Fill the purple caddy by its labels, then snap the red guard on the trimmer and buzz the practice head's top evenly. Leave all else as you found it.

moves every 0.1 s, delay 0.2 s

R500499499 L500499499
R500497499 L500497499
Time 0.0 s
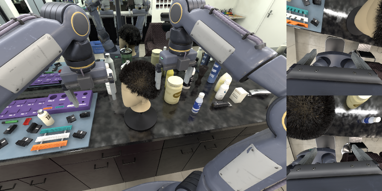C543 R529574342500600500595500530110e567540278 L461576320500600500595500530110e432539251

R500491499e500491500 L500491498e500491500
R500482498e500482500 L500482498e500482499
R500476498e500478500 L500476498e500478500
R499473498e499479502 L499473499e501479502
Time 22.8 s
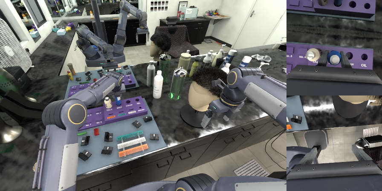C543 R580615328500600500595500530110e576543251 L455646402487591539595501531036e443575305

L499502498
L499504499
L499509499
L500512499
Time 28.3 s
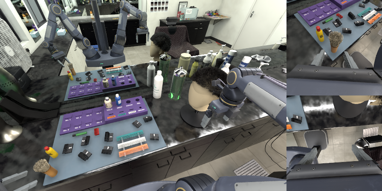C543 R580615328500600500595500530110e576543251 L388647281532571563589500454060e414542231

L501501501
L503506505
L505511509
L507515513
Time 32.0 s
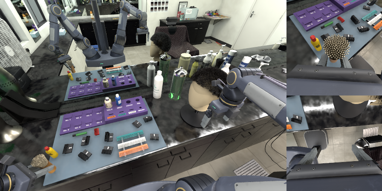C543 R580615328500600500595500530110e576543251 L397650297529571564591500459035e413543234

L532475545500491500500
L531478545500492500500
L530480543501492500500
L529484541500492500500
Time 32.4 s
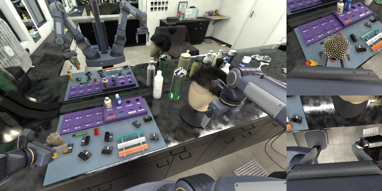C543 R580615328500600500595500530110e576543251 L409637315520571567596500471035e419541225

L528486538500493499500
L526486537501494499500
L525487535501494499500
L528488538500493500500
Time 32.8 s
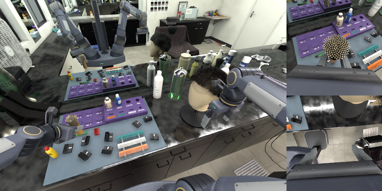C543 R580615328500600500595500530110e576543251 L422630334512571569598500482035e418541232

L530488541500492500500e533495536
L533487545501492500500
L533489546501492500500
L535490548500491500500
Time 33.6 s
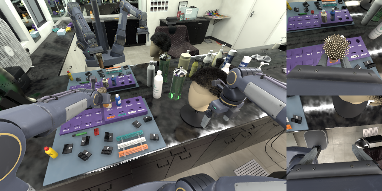C543 R580615328500600500595500530110e576543251 L448621373497571570600500505035e449541263

L533501546501491500500
L531510544500490500500
L527520540500489500500
L519532527501492500500
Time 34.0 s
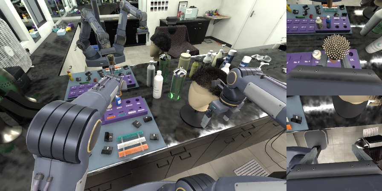C543 R580615328500600500595500530110e575543251 L463620395486571569598500519035e470553280

L507541510501496499500
L499538500
L498531498
L499518499
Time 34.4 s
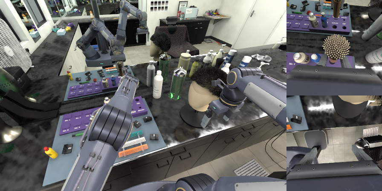C543 R580615328500600500595500530110e575543250 L472634407478571567595500531035e481570292

hold
L499499498
hold
hold
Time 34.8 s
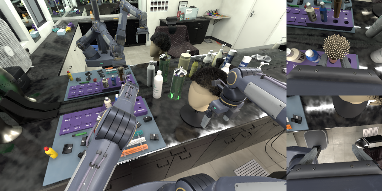C543 R580615328500600500595500530110e575543251 L472643407479571567595500531035e483574294

hold
hold
L498498498
hold
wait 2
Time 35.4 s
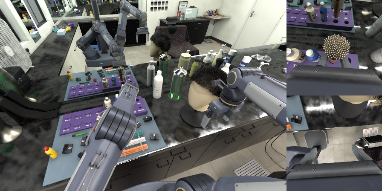C543 R580615328500600500595500530110e575543251 L471643407479571567595500531035e483573294

L499509499501500501500
L499518499
L499517500501500501500
L499510499
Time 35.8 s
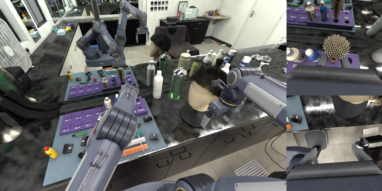C543 R580615328500600500595500530110e575543251 L471646407478570568595500531035e483574294

L499504498
hold
hold
L500500499
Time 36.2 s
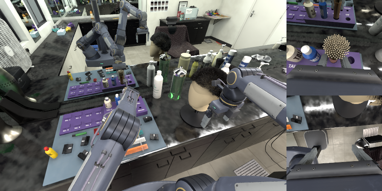C543 R580615328500600500595500530110e575543251 L471650407478570568595501531035e485577295

L500501499501500499500
L500503499
L500504499
L499508499
L499512499
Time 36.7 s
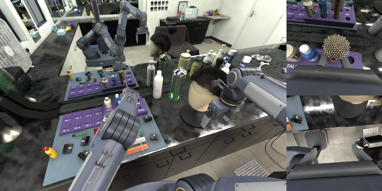C543 R580615328500600500595500530110e575543251 L471651407478570568595500531035e485577295

L499513498
L499511498
L499507499
L500503499
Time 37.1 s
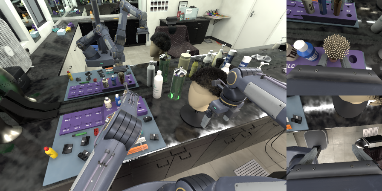C543 R580615328500600500595500530110e575543251 L471657407478570568595500531035e486580296

L500501499
hold
hold
L500499499500500500511
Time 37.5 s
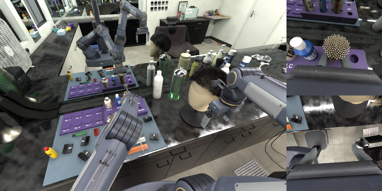C543 R580615328500600500595500530110e575543251 L471658407478570568595500531035e487581297

hold
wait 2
L499499498
hold
L500497497
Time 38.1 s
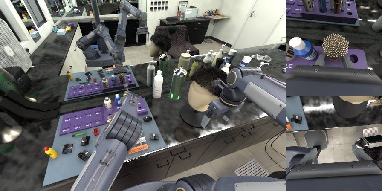C543 R580615328500600500595500530110e575543251 L471658407478570568595500531046e487582297

L502488488
L504478478
L500472466499502500500
L491472457498503499507
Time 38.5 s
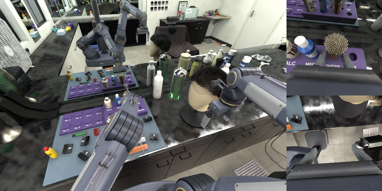C543 R580615328500600500595500530110e575543250 L472655404478570568595500531046e487579295

L477478452498504499500
L465485451497504499500
L459490452497504500500
L459493454498504500500
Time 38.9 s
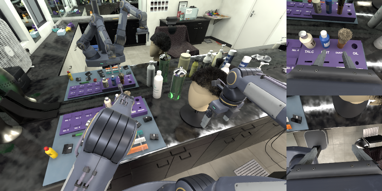C543 R580615328500600500595500530110e575543251 L466645385482571568597500526053e484562282

L457493453498504500500
L456494453497504499500
L456495454497504499500
L455495454498504500500
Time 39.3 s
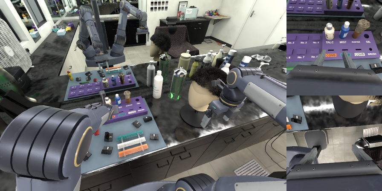C543 R580615328500600500595500530110e575543251 L449641365487574567598500519053e467547271

L455496455498504500500
L456497457497503500500
L454497456497503500500
L456498457498504500500
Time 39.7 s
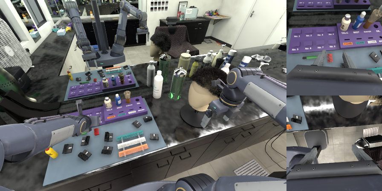C543 R580615328500600500595500530110e576543251 L430640346492576565599500513053e444539257

L459499460498503500500
L461499463498503500500e475506461
L462500465497503500500
L461501466497504500500
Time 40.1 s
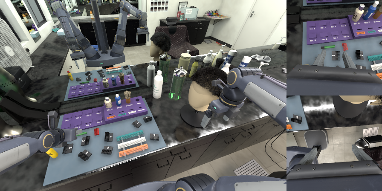C543 R580615328500600500595500530110e576543251 L412639328495578563600500508053e422539237

L459502465498504500500
L460504466498505500500
L461507468498505501500
L468513479498505501500
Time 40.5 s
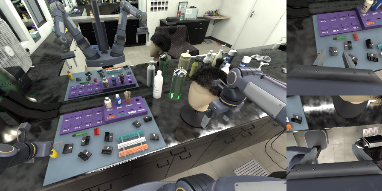C543 R580615328500600500595500530110e576543251 L395640313499580560600499503053e420541225

L479516491498504501500
L490510498
L497503499
hold
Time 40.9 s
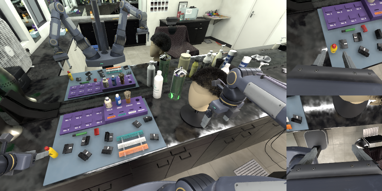C543 R580615328500600500595500530110e576543251 L383645305502582558600500496053e418541229

hold
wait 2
L501500500
L502500500
hold
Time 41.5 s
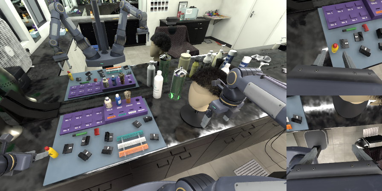C543 R580615328500600500595500530110e576543251 L383645305502582558600500496053e418541230

hold
L500501500
L500509505499500500500
L501518511
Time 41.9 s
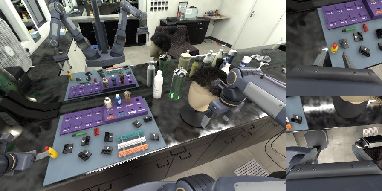C543 R580615328500600500595500530110e576543251 L383645305502582558600500496053e418541230

L501523515
L501523516
L501521514e489509528
L501517511
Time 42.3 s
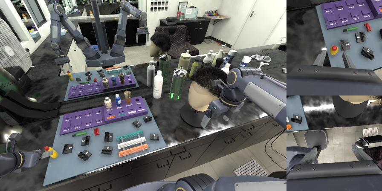C543 R580615328500600500595500530110e576543251 L384652309502582557600500496053e414543239

L501509506
hold
L500499499
L500499499500500499471
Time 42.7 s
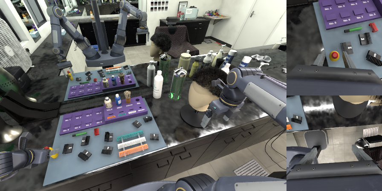C543 R580615328500600500595500530110e576543251 L384660314502582557600500496053e410546248

hold
hold
hold
hold
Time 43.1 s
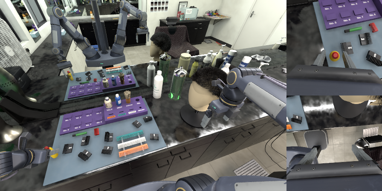C543 R580615328500600500595500530110e576543251 L384660315503582557600499496053e409546249

hold
hold
L500499499500500501496
hold
hold
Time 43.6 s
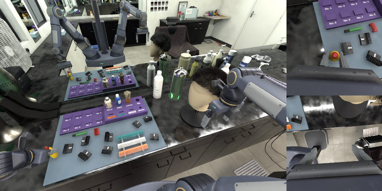C543 R580615328500600500595500530110e576543251 L384660315503582557600499496027e410546248

hold
L502485501
L506470505500499500500
L518464515500497500500
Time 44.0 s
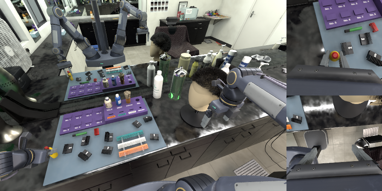C543 R580615328500600500595500530110e576543251 L384659315502582557600500496027e410546248

L529463526500496500500
L537466534500495500500
L541471537500496499500
L543476538501496499500
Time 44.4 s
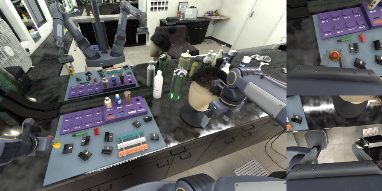C543 R580615328500600500595500530110e576543251 L393644323499583557600500501027e418541241

L544478539501496500500e534495521
L545479540500496500500
L545481540500496500500
L546483540501497500500
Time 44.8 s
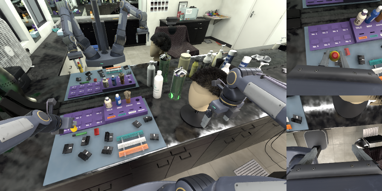C543 R580615328500600500595500530110e576543251 L411633341496582556600500507027e430538247

L546484540501497500500
L546485540500496499500
L544487540500496499500
L545488541501497500500e544518527
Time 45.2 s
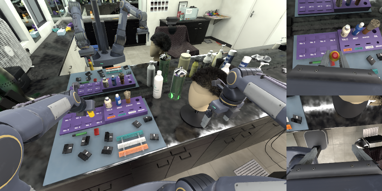C543 R580615328500600500595500530110e576543251 L430626359493583556599500512027e449539258

L544489540501497500500
L545490540501497500500
L545492541501496500500
L544494540500496500500
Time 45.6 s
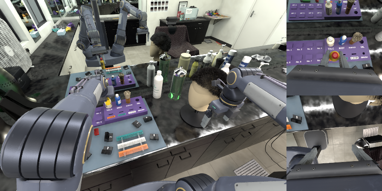C543 R580615328500600500595500530110e576543251 L450621378490582556598500518027e468547270

L545495541500497499500
L544497540501497499500
L541500538501496500500
L532504529501497500500
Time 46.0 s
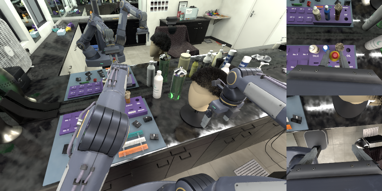C543 R580615328500600500595500530110e575543251 L470620396487583554597500524027e480561284

L522507520501498499500
L517507516502498499500
L517509515501498500500
L515515513
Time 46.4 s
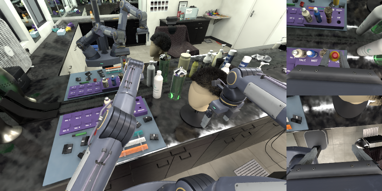C543 R580615328500600500595500530110e575543251 L483623408484583554596500528027e482578298

L507530507500499500500
L502539501
L501535498
L500525498501500500500
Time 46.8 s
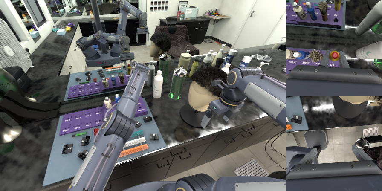C543 R580615328500600500595500530110e576543250 L488633413482583553595500531027e480592305

L499512499
hold
L499498498
hold
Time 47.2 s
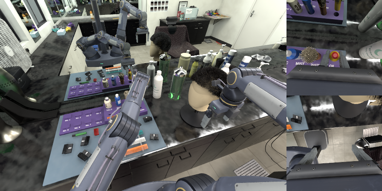C543 R580615328500600500595500530110e575543250 L488643413482582554595500531027e484593304

L499501498
L498510497499500499500
L498516497
L498514498e505507501
